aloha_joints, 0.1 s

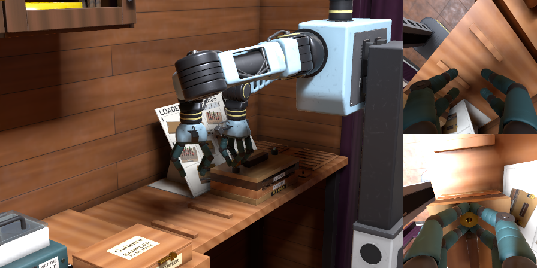R joints 73 6 -98 98 71 -84 101, 335 67 114, 0 0 -100, 99 -10 1, 0, tips 19 -7 130, 19 6 130, -19 6 130, -19 -9 130. L joints 78 81 -98 132 -106 76 98, 336 284 145, 0 0 -100, 72 70 0, 35, tips 19 25 131, 19 -26 131, -19 -26 131, -19 26 131. Torso joints 863. Base. Camera -542 1417 617, 58 -78 -25, -80 -60 -1
[1.354, 1.418, -1.717, 2.312, -1.843, 1.331, 1.703, 0.32, 0.019, 0.025, 0.131, 0.019, -0.026, 0.131, -0.019, -0.026, 0.131, -0.019, 0.026, 0.131, 1.267, 0.099, -1.708, 1.718, 1.238, -1.461, 1.760, 0.00, 0.019, -0.007, 0.130, 0.019, 0.006, 0.130, -0.019, 0.006, 0.130, -0.019, -0.009, 0.130, 0.863, 0.000, 0.000, 0.000]

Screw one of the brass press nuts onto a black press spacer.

[1.354, 1.419, -1.717, 2.312, -1.842, 1.330, 1.701, 0.28, 0.019, 0.022, 0.131, 0.019, -0.023, 0.131, -0.019, -0.023, 0.131, -0.019, 0.023, 0.131, 1.266, 0.095, -1.709, 1.714, 1.237, -1.459, 1.755, 0.16, 0.018, -0.019, 0.131, 0.019, 0.019, 0.131, -0.019, 0.019, 0.130, -0.019, -0.019, 0.131, 0.863, 0.000, 0.000, 0.000]
